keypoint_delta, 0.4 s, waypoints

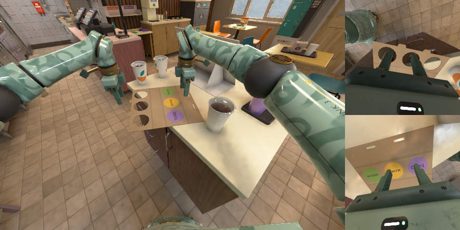R 57 315 486, 0 100 1, 19 1 -98, 60. L -240 323 429, 0 100 -1, -18 1 98, 48. Base. Camera 434, 0 71 70, 100 0 0

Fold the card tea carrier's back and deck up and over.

R500552501 L500552501500499501500499501 B500500500
